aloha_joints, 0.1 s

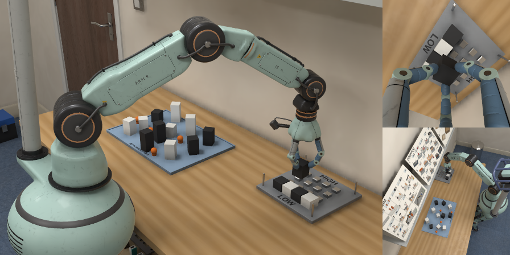R joints 23 52 67 3 57 -30, 579 -248 127, -1 1 -100, 100 10 -1, 35, tips 0 -24 145, 23 13 146, -24 13 145. Torso joints 315. Base. Camera -468 -1102 897, 54 72 -44, 79 -61 -3
[0.404, 0.912, 1.174, 0.050, 0.994, -0.527, 0.25, 0.000, -0.024, 0.145, 0.023, 0.013, 0.146, -0.024, 0.013, 0.145, 0.315, 0.000, 0.000, 0.000]

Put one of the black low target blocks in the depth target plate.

[0.460, 1.012, 0.997, 0.054, 1.073, -0.464, 0.15, 0.000, -0.012, 0.140, 0.002, 0.003, 0.136, -0.003, 0.004, 0.136, 0.315, 0.000, 0.000, 0.000]
